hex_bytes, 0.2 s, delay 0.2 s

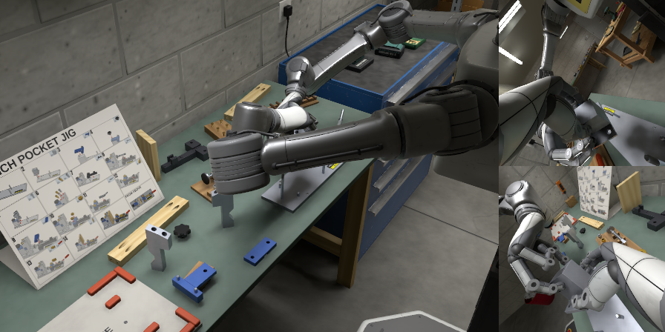R 134 807 1238, 41 42 -81, -91 31 -29, 52, tips 13 17 134, 25 85 136, 7 85 135, -11 44 71. L 138 784 1202, 19 84 51, -87 38 -30, 34, tips 14 -24 134, 26 -74 135, 7 -75 135, -11 -47 60. Base. Camera 1806, 0 59 81, 100 0 0

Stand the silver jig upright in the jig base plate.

8028026F18008008008168008008008008008008008008008008008007FF7FD803800800800D05800800800800800800800800800800800800800800800
